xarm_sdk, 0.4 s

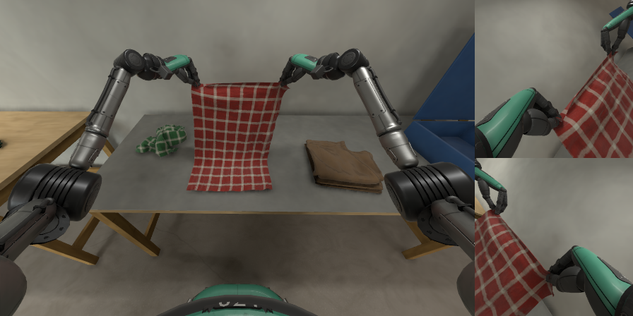R 717 -171 361, 47 34 -82, 67 47 58, 0, tips 20 45 124, 22 54 127, 5 42 122, -12 47 122, -28 49 109. L 717 154 359, 47 -33 -82, -68 47 -57, 0, tips 13 -45 124, 21 -49 125, 4 -49 126, -12 -47 122, -28 -49 110. Base. Head 0 42. Camera 107 0 577, 71 0 -71, 0 -100 0
right.set_servo_cartesian([717.3, -170.7, 361.1, 144.8, -0.3, 125.2])
right.set_gripper_position(0)
right.move_thumb(19.5, 44.7, 124.4)
right.move_index(21.8, 54.1, 126.8)
right.move_middle(5.2, 41.9, 122.4)
right.move_ring(-12.4, 46.9, 121.7)
right.move_little(-27.9, 49.2, 109.2)
left.set_servo_cartesian([717.4, 153.9, 358.6, -145.3, -0.3, -124.7])
left.set_gripper_position(0)
left.move_thumb(12.9, -44.6, 123.8)
left.move_index(21.5, -48.5, 125.0)
left.move_middle(3.5, -48.9, 126.2)
left.move_ring(-12.3, -47.0, 121.7)
left.move_little(-27.8, -48.9, 109.5)
base.move(0.0, 0.0, 0.0)
head.move(0.1, 42.0)

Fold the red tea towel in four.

right.set_servo_cartesian([717.9, -172.7, 360.9, 144.7, -0.4, 125.1])
right.move_thumb(20.1, 81.5, 101.7)
right.move_index(18.2, 26.2, 113.5)
right.move_middle(4.9, 36.9, 119.1)
right.move_ring(-12.4, 46.8, 121.7)
right.move_little(-27.7, 50.0, 109.2)
left.set_servo_cartesian([717.8, 155.9, 358.1, -145.4, -0.2, -124.6])
left.set_gripper_position(2)
left.move_thumb(20.4, -81.7, 101.7)
left.move_index(18.5, -27.8, 114.1)
left.move_middle(5.3, -35.3, 118.4)
left.move_ring(-12.1, -46.8, 121.6)
left.move_little(-27.7, -49.3, 109.5)
head.move(-0.1, 42.0)
